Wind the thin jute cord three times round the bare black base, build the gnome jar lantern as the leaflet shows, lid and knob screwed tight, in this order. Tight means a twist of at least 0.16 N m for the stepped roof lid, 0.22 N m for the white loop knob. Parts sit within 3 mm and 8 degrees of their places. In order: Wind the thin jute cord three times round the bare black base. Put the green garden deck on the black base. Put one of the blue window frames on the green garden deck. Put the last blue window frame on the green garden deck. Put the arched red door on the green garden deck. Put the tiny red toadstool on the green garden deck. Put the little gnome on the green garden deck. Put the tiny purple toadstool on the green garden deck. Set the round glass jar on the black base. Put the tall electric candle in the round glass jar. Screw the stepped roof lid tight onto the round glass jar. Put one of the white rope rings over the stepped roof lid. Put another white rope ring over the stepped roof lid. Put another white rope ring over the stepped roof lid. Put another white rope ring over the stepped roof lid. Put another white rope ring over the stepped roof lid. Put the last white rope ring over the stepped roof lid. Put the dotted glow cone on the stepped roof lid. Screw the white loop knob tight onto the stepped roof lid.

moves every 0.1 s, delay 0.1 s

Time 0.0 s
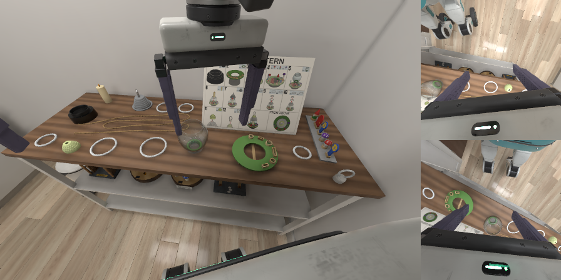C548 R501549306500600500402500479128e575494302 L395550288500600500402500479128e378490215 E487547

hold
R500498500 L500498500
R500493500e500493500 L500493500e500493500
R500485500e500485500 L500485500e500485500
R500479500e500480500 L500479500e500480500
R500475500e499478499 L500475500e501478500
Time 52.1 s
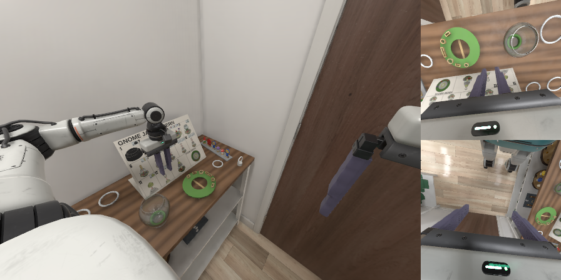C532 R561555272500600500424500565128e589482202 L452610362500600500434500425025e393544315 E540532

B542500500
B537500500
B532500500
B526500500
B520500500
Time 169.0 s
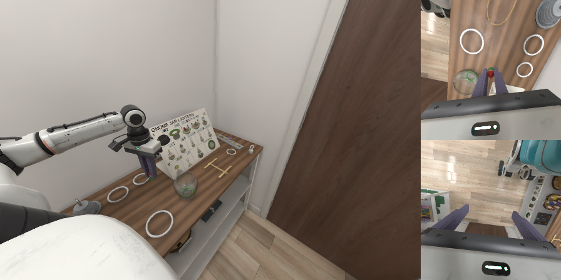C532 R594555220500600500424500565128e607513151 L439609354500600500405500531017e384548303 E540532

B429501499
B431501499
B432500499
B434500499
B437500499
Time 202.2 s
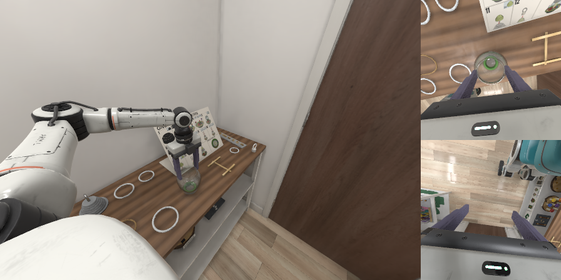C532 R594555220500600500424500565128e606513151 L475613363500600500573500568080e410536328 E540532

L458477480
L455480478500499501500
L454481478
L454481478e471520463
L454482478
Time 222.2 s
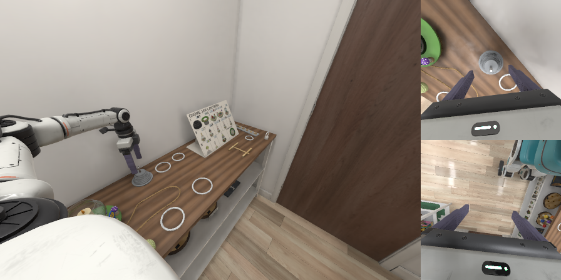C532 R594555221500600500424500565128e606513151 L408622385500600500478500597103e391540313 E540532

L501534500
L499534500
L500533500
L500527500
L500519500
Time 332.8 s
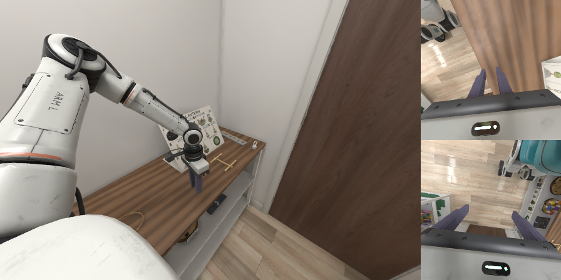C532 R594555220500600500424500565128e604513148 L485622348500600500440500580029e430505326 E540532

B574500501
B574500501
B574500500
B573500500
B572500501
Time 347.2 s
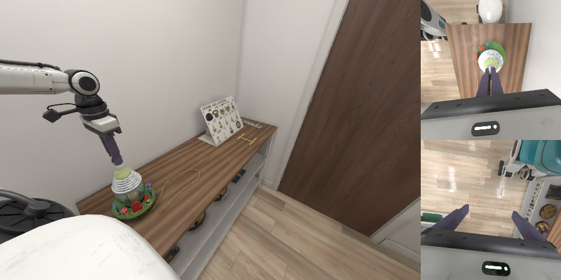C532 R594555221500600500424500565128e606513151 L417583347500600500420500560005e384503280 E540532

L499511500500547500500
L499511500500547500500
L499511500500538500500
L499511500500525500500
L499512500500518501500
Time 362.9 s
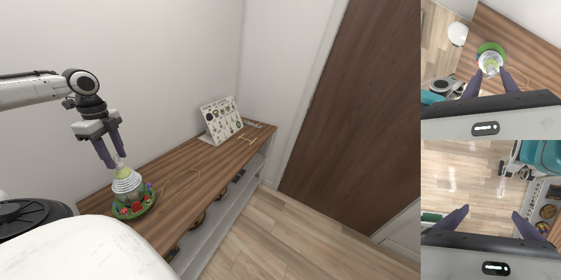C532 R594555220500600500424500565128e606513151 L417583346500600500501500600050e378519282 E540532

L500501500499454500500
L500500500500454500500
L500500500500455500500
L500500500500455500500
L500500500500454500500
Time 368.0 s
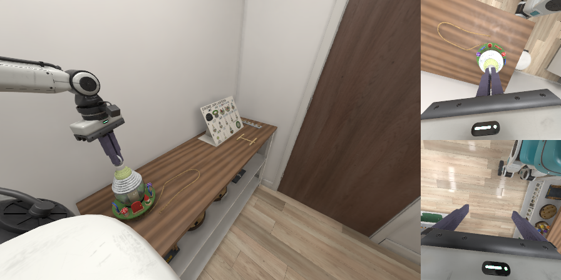C532 R594555221500600500424500565128e606513152 L417583347501600500467500406005e386500280 E540532

L498512502500548501500
L498512502501548501500
L498512502501548500500
L498511502500548500500
L499511502500548500500
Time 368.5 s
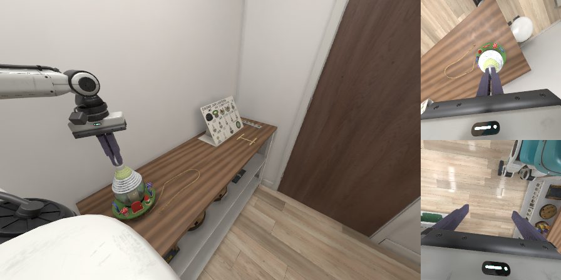C532 R594555221500600500424500565128e606513152 L417583347501600500406501466005e382508281 E540532

L499512502501548500500
L499512502501548500500
L499512503500548500500
L500511502500548500500
L500512502500548500500
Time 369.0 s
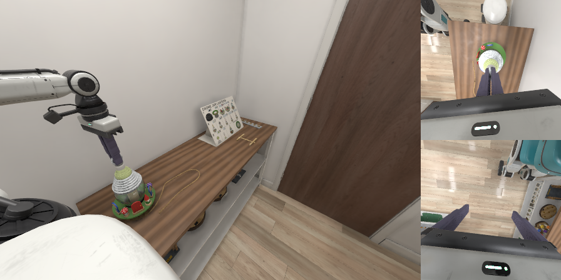C532 R594555221500600500424500565128e606513152 L417583347500600500415500552005e380514282 E540532

L500512502500548500500
L500511502500548500500
L500512502500548500500
L500512501500548500500
L500512501500548500500
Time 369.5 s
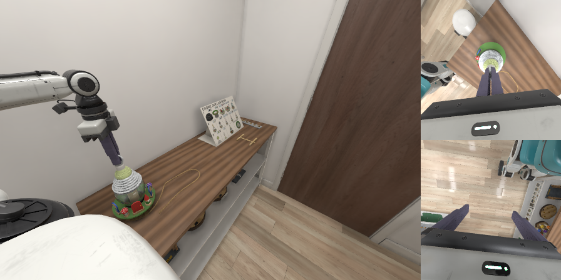C532 R594555221500600500424500565128e606513151 L417583347500600500487500599005e378518283 E540532

L500511501500548500500
L500512501500548500500
L500512501500548500500
L500511501500548500500
L500511501500548500500
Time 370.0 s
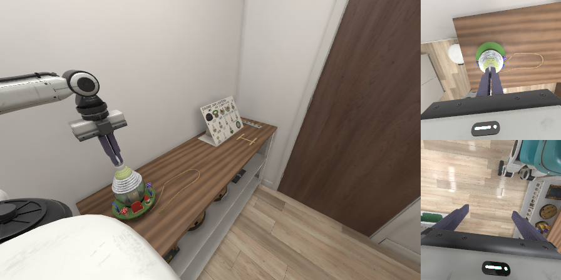C532 R594555221500600500424500565128e606513151 L417583347500600500569500573005e377522283 E540532

L500511501500548500500
L500512500500545500540
L499512500501529500540
L499511501500511500540
L499511501500502500540
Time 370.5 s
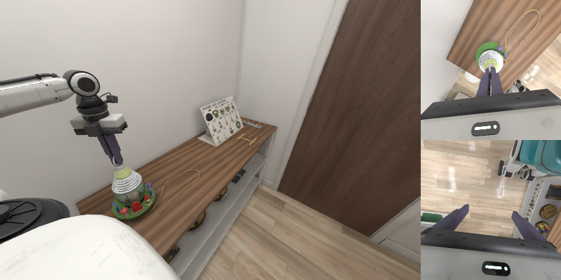C532 R594555221500600500424500565128e606513151 L417583347500600500600500504005e377524284 E540532

L499511500500500500540
L500509500500500500531
L501509500
hold
hold
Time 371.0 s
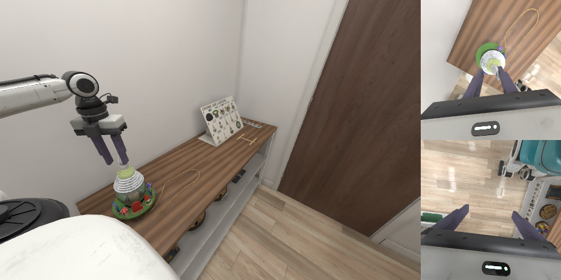C532 R594555221500600500424500565128e606513151 L417584347501600501600499503044e377524283 E540532

hold
L500507499499497501500
L500504499499481501500
L500501500499464501500
L500499501499456501500
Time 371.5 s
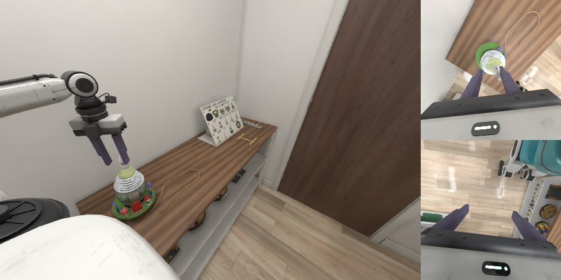C532 R594555221500600500424500565128e606513151 L417584347501600501599499515050e377524282 E540532

L500496500500454501500
L500497499500454500500
L500499500500454500500
L500500501500454500500
L500500500500454500500
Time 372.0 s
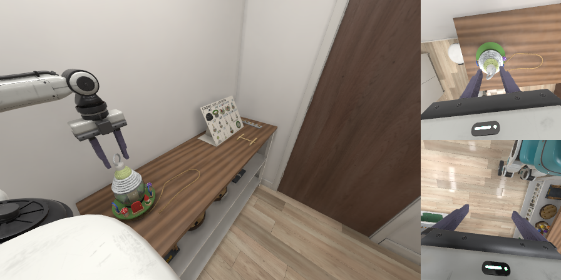C532 R594555221500600500424500565128e606513151 L417583346500600500554500584050e378519282 E540532

L500500500500454499500
L500500500500454499500
L499500500500454500500
L500500500500454500500
L501500500500455500500
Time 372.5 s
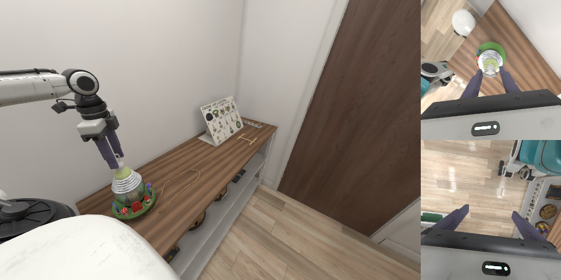C532 R594555220500600500424500565128e607513151 L417583347500600501470500595050e380514281 E540532

L500500500500455500500
L500501500500454499500
L500501500499454499500
L500500500499454500500
L500500500500454500500
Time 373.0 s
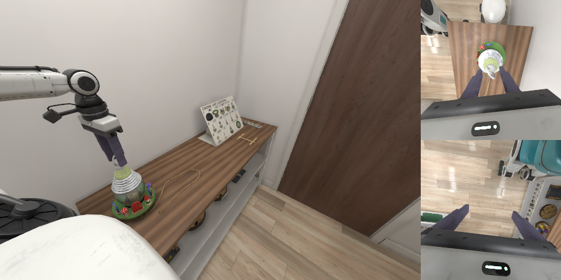C532 R594555220500600500424500565128e606513151 L417583347500600500408500539050e382509280 E540532

L500500500501454500500
L500500500500455500500
L500500500500455499500
L500500500500454499500
L500500499500454500500
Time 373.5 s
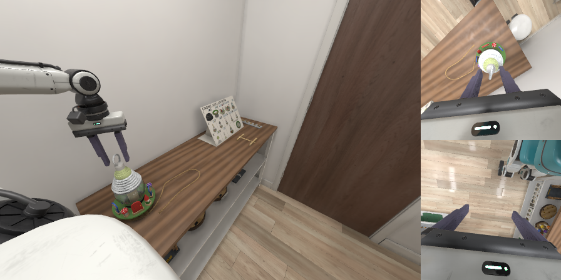C532 R594555220500600500424500565128e606513151 L417583347500600500411500455050e385502280 E540532

L500500500500454500500
L500500500500454500500
L500500500500455499500
L500500500500455499500
L500500500500454500500
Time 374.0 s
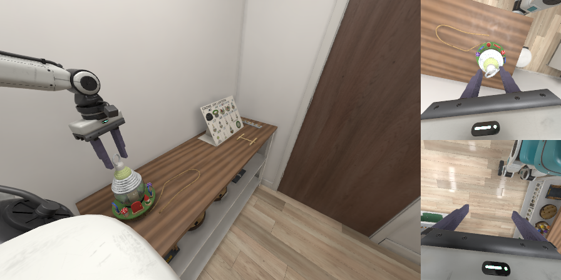C532 R594555220500600500424500565128e606513151 L417583346500600500477500403050e391494279 E540532

L500500500500454500500
L500500500500454500500
L500500500500454500500
L500500500500456500500
L500500500500471500500
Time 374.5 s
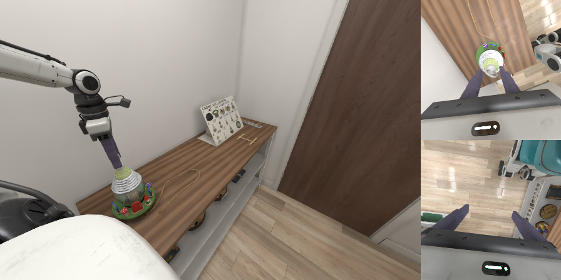C532 R594555220500600500424500565128e607513151 L417583346500600500560500420050e399485280 E540532

L500500500501488500500
hold
hold
hold
Le492506500
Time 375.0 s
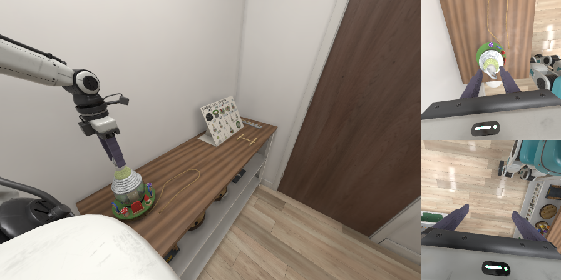C532 R594555220500600500424500565128e607513151 L417583346500600501580500440050e402482280 E540532

Le482516499
Le477522498
Le477525499
Le477527500
Le479528501
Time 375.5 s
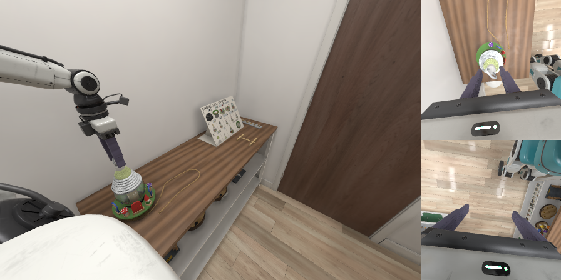C532 R594555220500600500424500565128e607513151 L417583346500600501579500439050e393491279 E540532

Le483525502
hold
hold
hold
hold
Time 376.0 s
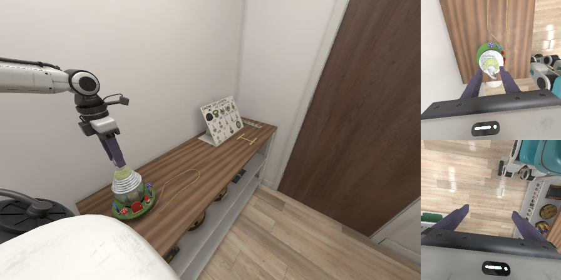C532 R594555220500600500424500565128e607513151 L417583346500600501579500439050e386500279 E540532

hold
L500500500500500500460
L500500500500500500460
L500500500500500500460
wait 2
L500500500500500500471
hold
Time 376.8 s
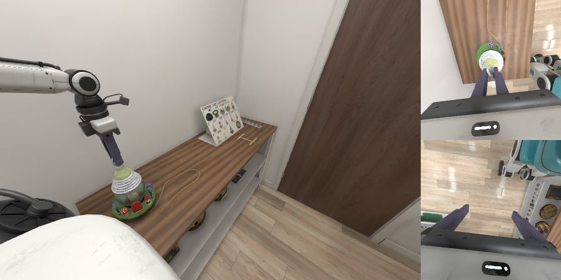C532 R594555220500600500424500565128e606513151 L417583346500600501579500439011e386500279 E540532

hold
hold
hold
L499502500
L499505500500500500500
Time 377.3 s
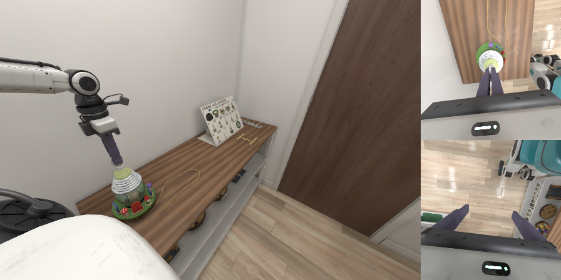C532 R594555220500600500424500565128e606513151 L417583346500600500579500439005e386500279 E540532

L499508500
L499510501
L499511500
L500512500
L499513500500506500500
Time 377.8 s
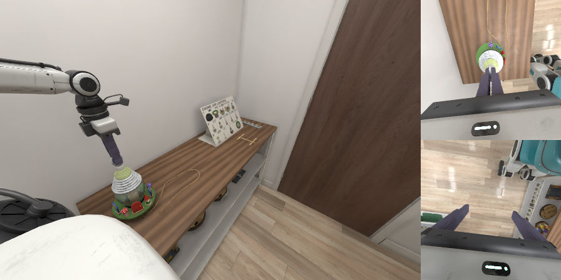C532 R594555221500600500424500565128e606513151 L417583347500600501579500439005e386501280 E540532

L499513500500524500500
L499512500500540500500
L499512501499546500500
L499513501499548501500
L499512500500548501500
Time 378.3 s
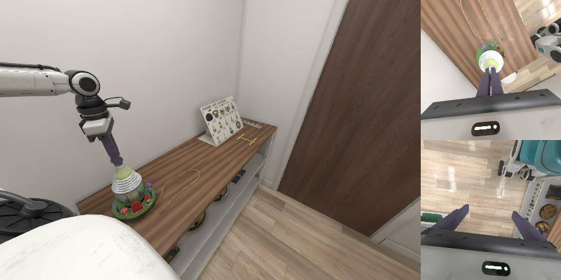C532 R594555221500600500424500565128e606513151 L417583347501600500533500406005e383505281 E540532

L498512500500548500500
L498512501500548501500
L499512501500548501500
L498512501500548501500
L498512502500548501500
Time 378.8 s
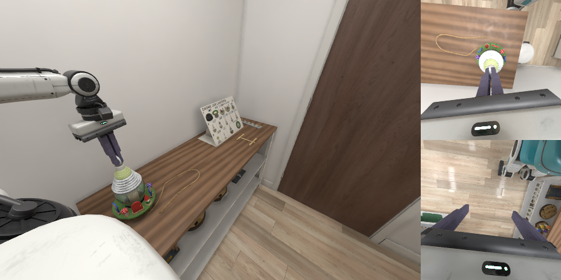C532 R594555221500600500424500565128e606513151 L417583347501600500447501415005e381511281 E540532

L499512502500547501500
L499512502501547501500
L499512502501548500500
L499511502501548500500
L499511502500548500500
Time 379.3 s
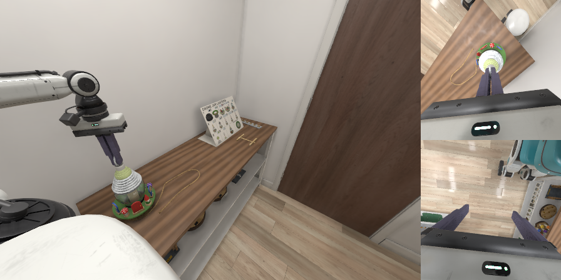C532 R594555221500600500424500565128e606513152 L417583347501600500401501487005e379516282 E540532

L500512502500546500500
L500512502501538500500
L500512502501530500500
L500512502500526500500
L500511502500526500500
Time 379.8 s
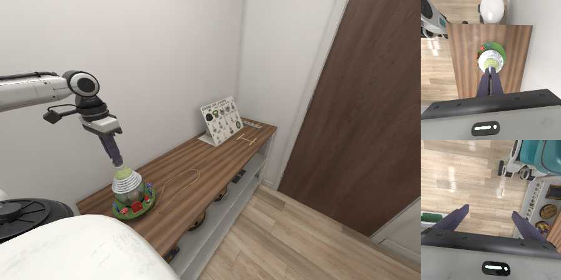C532 R594555221500600500424500565128e606513152 L417583347500600500416500554005e378519282 E540532

L500511502500527500500
L500512502500527500500
L500512502500527500500
L500512502500525500500
L500512501500516500500
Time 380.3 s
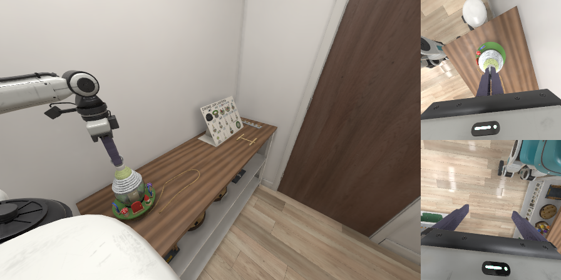C532 R594555221500600500424500565128e606513152 L417583347500600500448500585005e378521283 E540532

hold
hold
hold
hold
hold
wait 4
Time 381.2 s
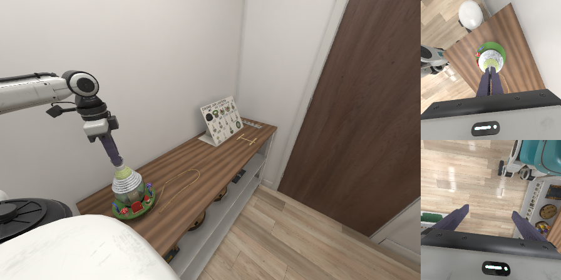C532 R594555221500600500424500565128e606513151 L417583347501600500454500589005e377521283 E540532

hold
hold
hold
L500501501500501500521
L501501501500502500525
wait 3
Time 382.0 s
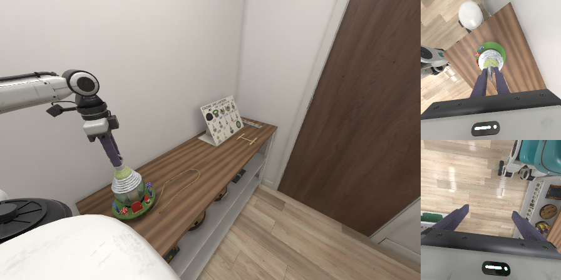C532 R594555220500600500424500565128e607513151 L417583346501600500456500590030e378521282 E540532

L500498500
L500490500
L500479500
L500471500
L501469502500500500505e504492506
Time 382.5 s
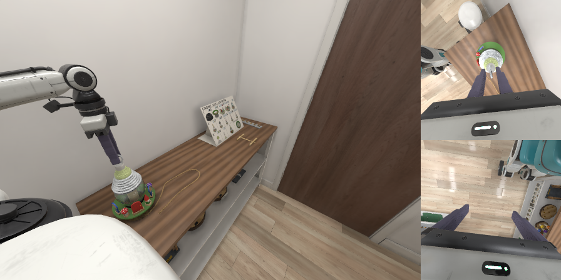C532 R594555221500600500424500565128e606513151 L417579346501600501456500590030e378521282 E540532

L506473507e508484510
L513479514499500501515e512481517
L521488524e515488529
L527497531500500500524e518493535
L529501534e520499538
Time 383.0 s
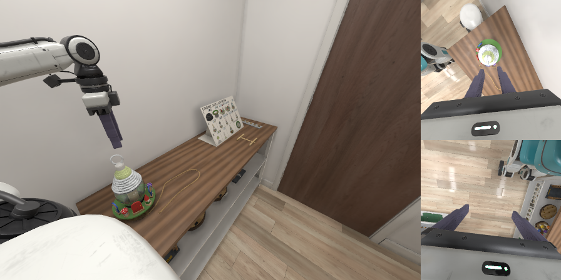C532 R594555221500600500424500565128e606513151 L422565353500600500456500590045e383514291 E540532

L528500533500500500506e521504538
L524500528e520497528
L518501522e518487516
L510499512e510489506
L504499504
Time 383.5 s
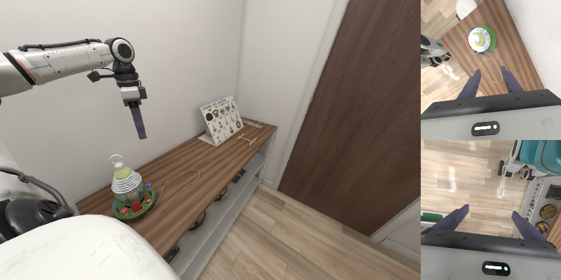C532 R594555220500600500424500565128e606513151 L436566368499600498456501590060e395511308 E540532

hold
hold
hold
hold
hold
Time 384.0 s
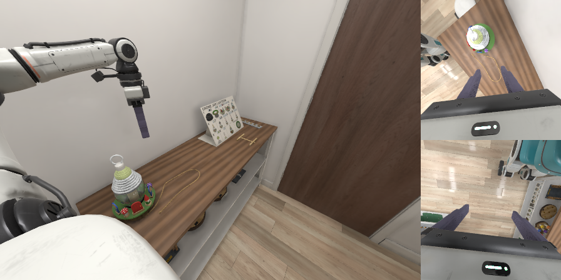C532 R594555220500600500424500565128e607513151 L437566369500600499456500590060e395510308 E540532

hold
hold
hold
hold
hold
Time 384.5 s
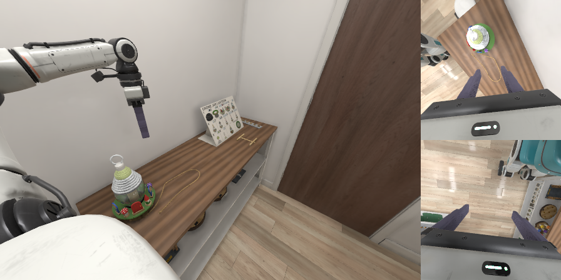C532 R594555220500600500424500565128e607513151 L437566369500600500456500590060e395510308 E540532

done
